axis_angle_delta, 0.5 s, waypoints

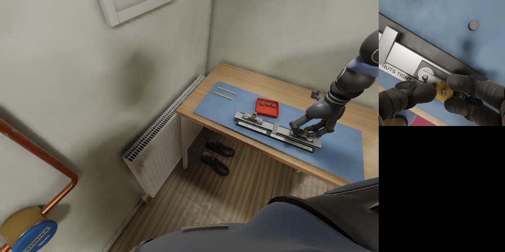R 390 -571 70, 0 0 -100, -27 -96 0, 10, tips 0 -18 158, 15 15 160, -15 14 160. Base. Camera 138 -15 606, 60 -17 -78, -26 -96 1

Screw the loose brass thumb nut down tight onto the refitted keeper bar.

position: 0.2 -0.2 -0.1; rotation: 0.00 0.00 -1.00 56.7; gripper: 0.0; thumb: 0.0 0.9 -0.5; index: 0.0 -1.0 -0.5; middle: 0.0 -0.5 -0.2
base: 0.0 0.0 0.0
